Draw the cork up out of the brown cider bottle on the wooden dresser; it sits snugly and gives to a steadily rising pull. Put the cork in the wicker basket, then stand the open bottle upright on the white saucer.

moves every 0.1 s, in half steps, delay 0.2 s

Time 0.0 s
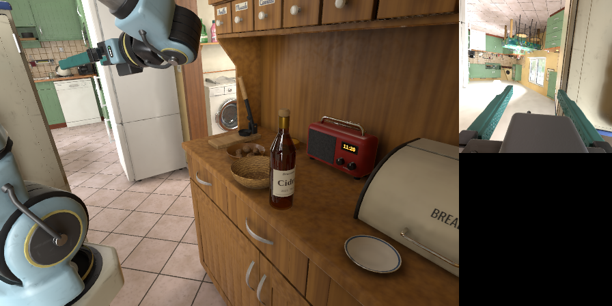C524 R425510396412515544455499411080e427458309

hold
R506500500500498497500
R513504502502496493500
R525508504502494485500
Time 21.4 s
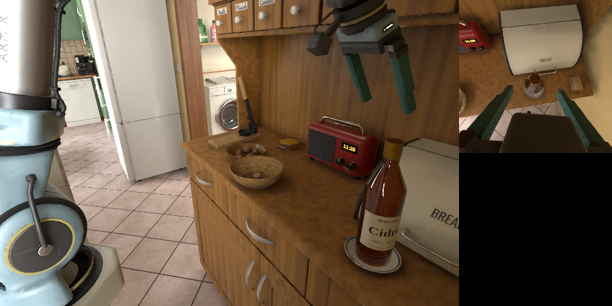C524 R568529365546587515530500404080e451460340

hold
hold
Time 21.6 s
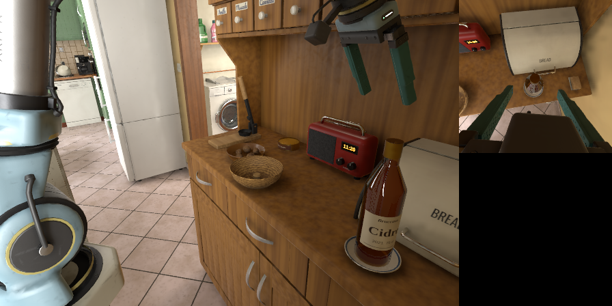C524 R568527365546587515530500404080e450460339

hold
hold
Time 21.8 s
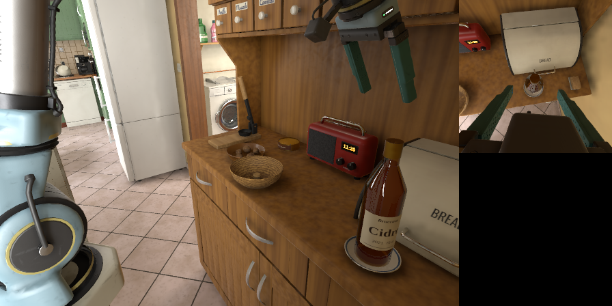C524 R568527365546587515530500404080e450460340

hold
hold
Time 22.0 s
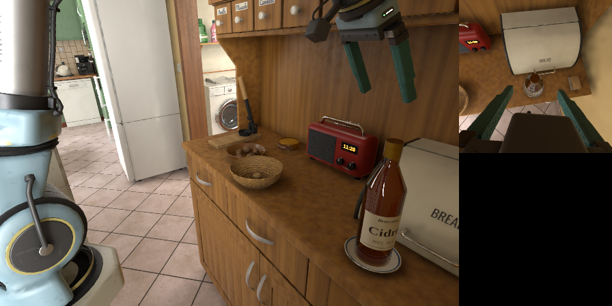C524 R568527365546587515530500404080e450460340

hold
hold
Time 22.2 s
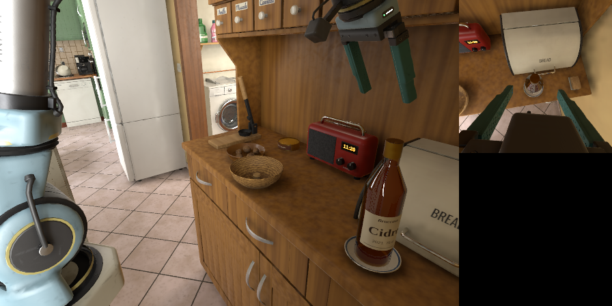C524 R568527365546587515530500404080e450460340

hold
hold
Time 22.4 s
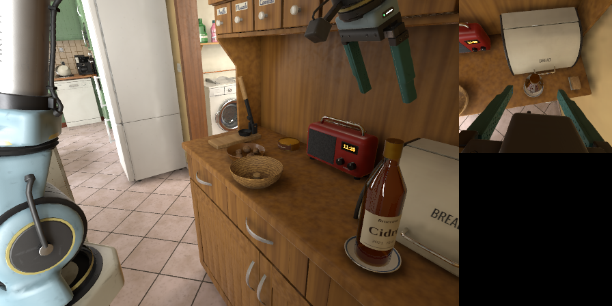C524 R568527365546587515530500404080e450460340

done
